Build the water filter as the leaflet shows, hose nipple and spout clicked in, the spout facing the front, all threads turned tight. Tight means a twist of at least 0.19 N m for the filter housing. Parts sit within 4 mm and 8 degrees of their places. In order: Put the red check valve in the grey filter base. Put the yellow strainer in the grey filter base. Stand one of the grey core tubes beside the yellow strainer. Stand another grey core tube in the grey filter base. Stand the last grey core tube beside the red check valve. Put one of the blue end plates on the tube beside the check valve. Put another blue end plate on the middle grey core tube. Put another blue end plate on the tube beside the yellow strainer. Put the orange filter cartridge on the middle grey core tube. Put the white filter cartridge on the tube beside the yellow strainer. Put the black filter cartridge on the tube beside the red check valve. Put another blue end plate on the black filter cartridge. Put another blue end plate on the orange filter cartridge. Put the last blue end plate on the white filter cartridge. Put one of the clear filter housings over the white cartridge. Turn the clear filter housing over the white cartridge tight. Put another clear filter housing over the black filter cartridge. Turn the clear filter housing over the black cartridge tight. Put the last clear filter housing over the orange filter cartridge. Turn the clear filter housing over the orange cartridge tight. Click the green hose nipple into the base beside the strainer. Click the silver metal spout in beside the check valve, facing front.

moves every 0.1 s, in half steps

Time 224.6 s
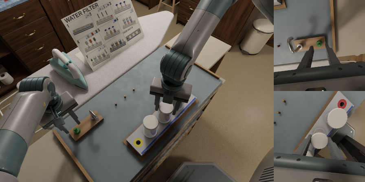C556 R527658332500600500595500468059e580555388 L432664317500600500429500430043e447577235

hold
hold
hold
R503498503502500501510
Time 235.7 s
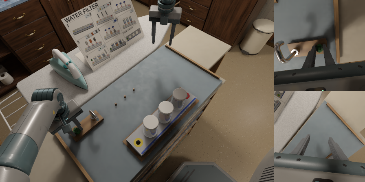C556 R528645418500600500598500480070e613565405 L432678318500600500429500430025e447584237

L502482499
L502466499
L509438496
L521418493
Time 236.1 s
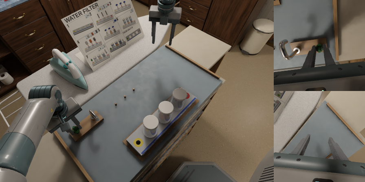C556 R528645418500600500598500480070e613565405 L433672317500600500429500430025e447582236

L556416487
L591428480e503454480
L622452472e503460480
L638470468e504468487
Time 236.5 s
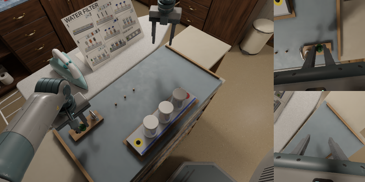C556 R528645418500600500598500480070e613565405 L446662315499600501429500430025e447574232

L642484467e503478490
L645494466e503486503
L647502466e503492511
L648508467e504492522
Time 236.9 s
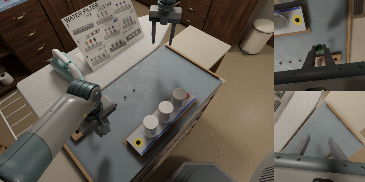C556 R528645418500600500598500480070e613565405 L469661310499600500429500430025e448571230

L647516466e505496533
L645522466
L629528470
L611532473
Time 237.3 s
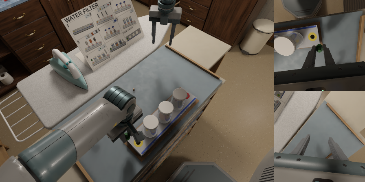C556 R528645418500600500598500480070e613565405 L490665306499600500429500430025e449570236

L580532481
L554530486
L529520492
hold
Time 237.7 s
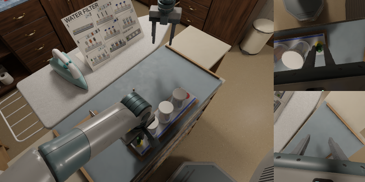C556 R528645418500600500598500480070e613565405 L499669304500600500429500430025e449573241

hold
L502500499
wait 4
L501500498
hold
hold
L501502498
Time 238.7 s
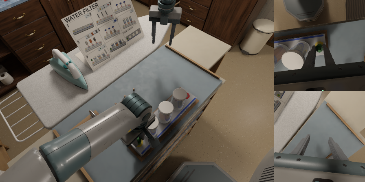C556 R528645418500600500598500480070e613565405 L499670304500600500429500430025e449574242

L501504498
L501506498
L501506498
L501508498
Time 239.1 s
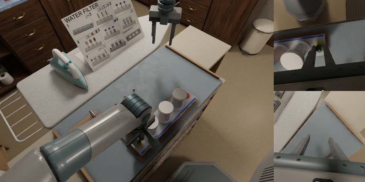C556 R528645418500600500598500480070e613565405 L499671304500600500429500430025e449574242

L501508498
hold
hold
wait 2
L501504498
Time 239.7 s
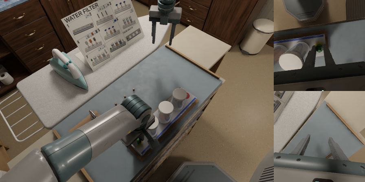C556 R528645418500600500598500480070e613565405 L499672304500600500429500430025e449575242

L501508498
L501514498
L501516498e500506506
L501518498
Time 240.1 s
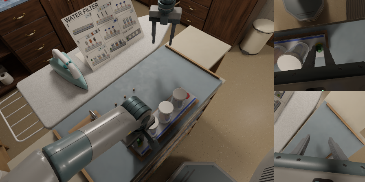C556 R528645418500600500598500480070e613565405 L499674304500600500429500430025e449576242

L501520498
L501528498
L501534498
L499536498
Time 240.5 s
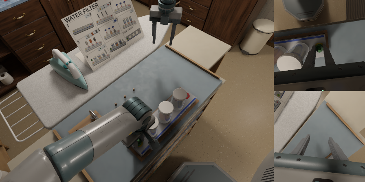C556 R529645418500600500598500480070e612565405 L499674304500600500429500430025e449576243

hold
hold
hold
L501522498
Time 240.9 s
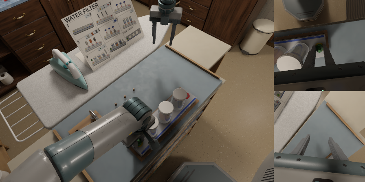C556 R529645418500600500598500480070e612565405 L499674304500600500429500430025e449576243

L501512498
L501502498
L501496498
L501494498
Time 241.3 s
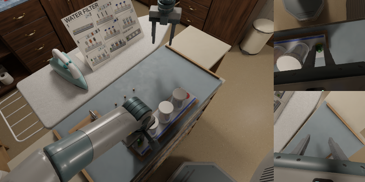C556 R528645418500600500598500480070e612566405 L499674304500600500429500430025e449576242

hold
hold
hold
hold
L501494498500500500510
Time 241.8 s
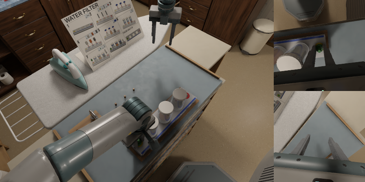C556 R528645418500600500598500480070e613565405 L499674304500600500429500430025e449576242

hold
hold
hold
L502496499
L502478499
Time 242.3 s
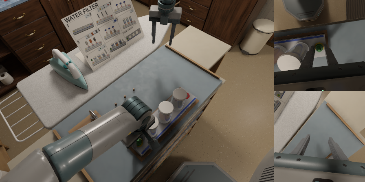C556 R528645418500600500598500480070e613565405 L499673304500600500429500429035e449576242

L502454499
L501422498e508450488
L501398498e510434480
L495378503e511426474
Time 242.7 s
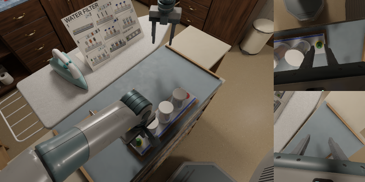C556 R528645418500600500598500480070e613565405 L499664304500600500429500430035e450569240

L483374510e512432472
L451396528e509452476
L418428548498500499508e504478487
L393460563
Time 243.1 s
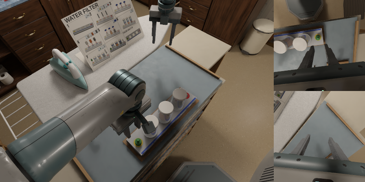C556 R529645418500600500598500480070e613565405 L493647308500600500429500430043e451560236

L378480572
L373494575e499518525
L373500575e501520534
L373508575e502524544
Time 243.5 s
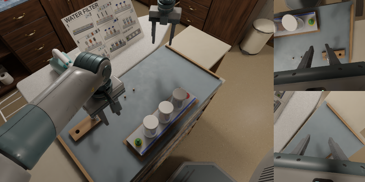C556 R528645418500600500598500480070e613565405 L473645319501600499429500429043e451562238

L376514573e504530553
L385524568e505534555
L401530557
L428534540
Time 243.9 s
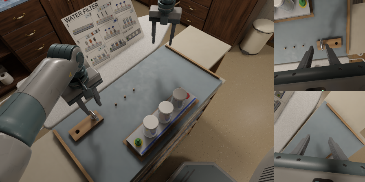C556 R528645418500600500598500480070e613565405 L454647330501600499429500429043e451567246

L456530525
L478522512
hold
hold
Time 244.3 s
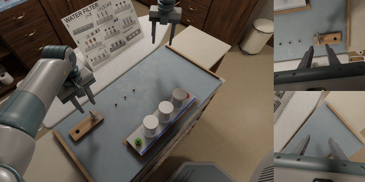C556 R528645418500600500598500480070e613565405 L449651333501600499429500430043e452570249

hold
hold
L501500498
L501502498
L501520498
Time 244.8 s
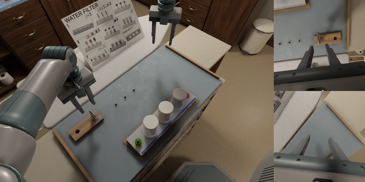C556 R528645418500600500598500480070e613565405 L448652333500600500429500430043e452570249

L502542499502500501500
L502576499
L502600499
L501608498
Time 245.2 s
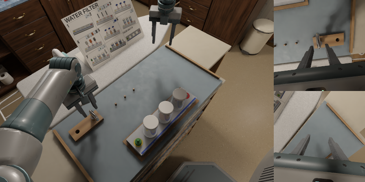C556 R528645418500600500598500480070e613565405 L448664334500600500429500429043e451576250

L502596499e499554518
L501574498e501536517
L502552499e502528515
L501532498
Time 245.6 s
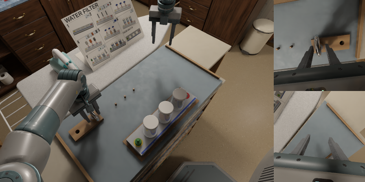C556 R528645418500600500598500480070e613565405 L448676334500600500429500430043e451582252

hold
L501506498
hold
hold
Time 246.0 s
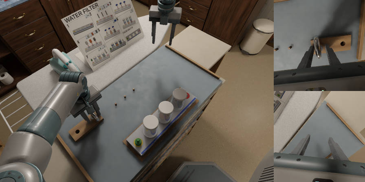C556 R528645418500600500598500480070e613565405 L448678334500600500429500430043e450583252

L502498499500500500469
hold
hold
hold
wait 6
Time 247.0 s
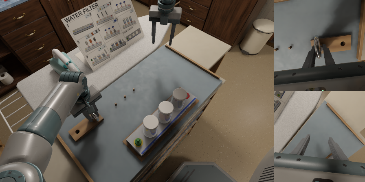C556 R528645418500600500598500480070e613565405 L448678334500600500429500430025e451583252

L502482499
L505464497
L511436499
L522416502
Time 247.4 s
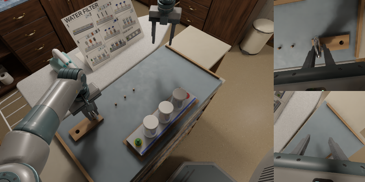C556 R528645418500600500598500480070e613565405 L449673334500600500429500430025e450581251

L554410509
L584414517
L612424523e522450539
L625432527e526452547
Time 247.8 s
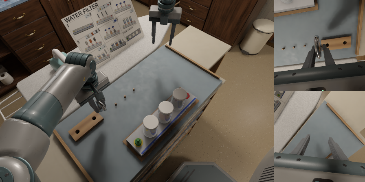C556 R528645418500600500598500480070e613565405 L461659337500600500429500430025e452573253

L634442527e530456554
L637448528e533462559
L639452529e538464565
L639456529e541466568
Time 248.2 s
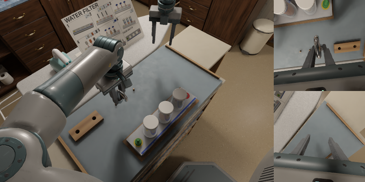C556 R528645418500600500598500480070e613565405 L483651342499600500429500429025e457566261

L641458529
L641462529
L641464529
L643466530
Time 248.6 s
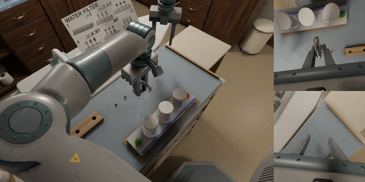C556 R528645418500600500598500480070e613565405 L505645347500600500429500429025e464560272

L641470529e567474581
L643472530e573474581
L644476528e579474580
L644480528
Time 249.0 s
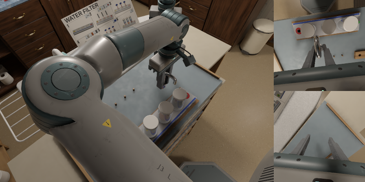C556 R529645418500600500598500480070e613565405 L527641353499600500429500430025e475556285

L644488528
L641496529
L628522525
L608552522
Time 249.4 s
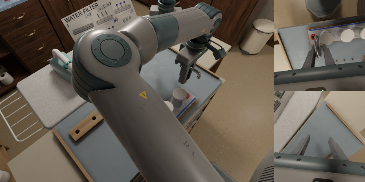C556 R529645418500600500598500480070e613565405 L548642358500600500429499430025e489554298

L573588514e550552558
L538614506e527564543
L515622500e512572532
L505612497
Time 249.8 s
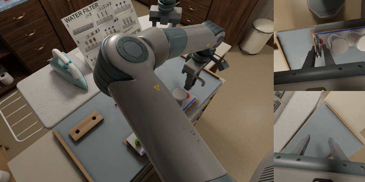C556 R529645418500600500598500480070e612565405 L555659360500600500429500429025e495563306

L501588496
L501562496
L501536496
hold
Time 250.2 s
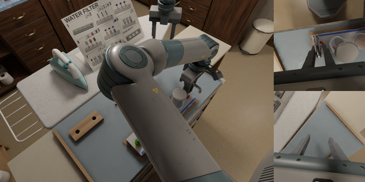C556 R529645418500600500598500480070e613565405 L555669360500600500429500430025e495570308

hold
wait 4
L499498496
hold
hold
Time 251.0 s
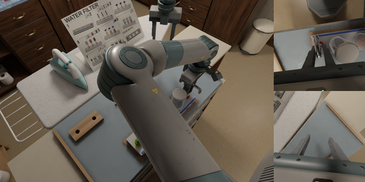C556 R529645418500600500598500480070e613565405 L555669360500600500429500430025e495571308

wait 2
L499500498
L499502498
L499504498
L499506496
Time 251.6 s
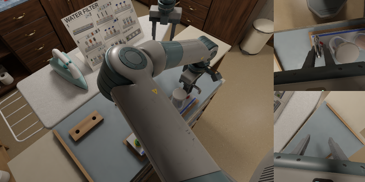C556 R529645418500600500598500480070e613565405 L555670360500600500429500430025e495571308

L499506496
L499506496
L501504498
hold
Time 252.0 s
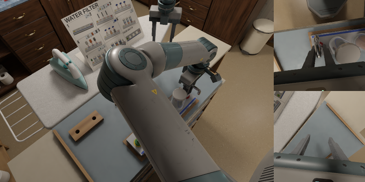C556 R529645418500600500598500480070e613565405 L555671360500600500429500430025e495572308

hold
hold
L499502496
L499508496
L499512496
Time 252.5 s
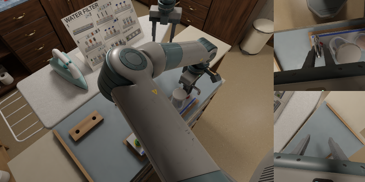C556 R529645418500600500598500480070e613565405 L555672360500600500429500430025e495572308

L501516496
L501518496
L499520496
L499528496
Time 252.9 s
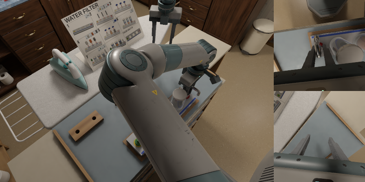C556 R529645418500600500598500480070e612565405 L555673360500600500429500429025e495573309

L499534496
hold
L499534496
L499532496
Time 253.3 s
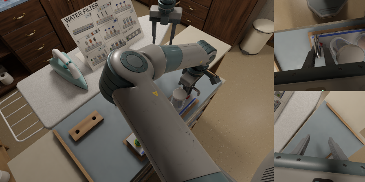C556 R529645418500600500598500480070e612565405 L555674360500600501429501429026e495574309

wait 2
L499520496
L499510496
L499502496
L499494496
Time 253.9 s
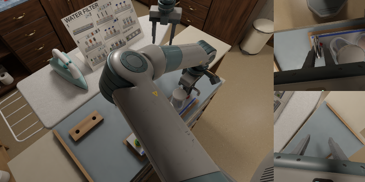C556 R529645418500600500598500480070e612565405 L555674360500600501429500429025e495574309

hold
hold
hold
hold
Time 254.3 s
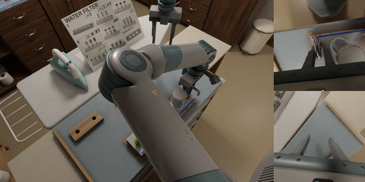C556 R529645418500600500598500480070e613565405 L555674360500600501429500429025e495574309

hold
L499492496500502500510
hold
hold
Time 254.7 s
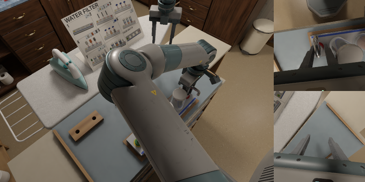C556 R529645418500600500598500480070e613565405 L555673360500600501429500430035e495573308

L501500496
L501496498
L501480498
L501454498
L501420496e497452487
